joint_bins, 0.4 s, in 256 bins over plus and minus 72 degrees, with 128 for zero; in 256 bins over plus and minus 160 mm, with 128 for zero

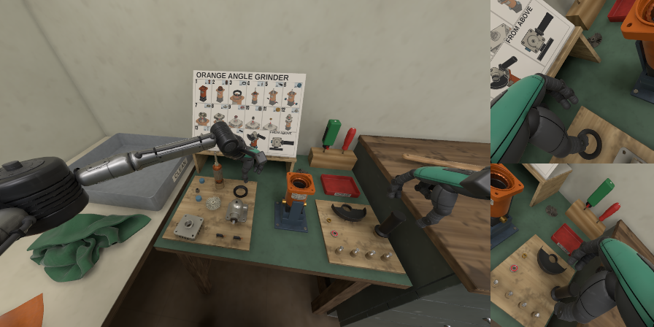R joints 74 115 -64 138 82 -51 30, 378 -365 204, -1 0 -100, 100 4 -1, 60, tips 15 9 125, 24 84 125, 6 84 126, -10 40 66, -22 39 59. L joints 86 26 -85 87 63 -56 26, 580 -23 109, 0 1 -100, -78 63 1, 48, tips 15 -15 125, 24 -78 125, 6 -78 125, -10 -40 66, -22 -39 59. Torso joints 226. Base. Head 0 31. Camera 154 0 517, 77 0 -64, 0 -100 0

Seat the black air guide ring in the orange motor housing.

128 128 128 128 128 128 128 160 128 128 128 128 128 128 128 128 128 128 128 128 128 128 128 121 133 129 121 138 139 102 184 128 138 128 128 119 128 128 118 128 128 128 128 128 128 128 128 128 128 128 128 128
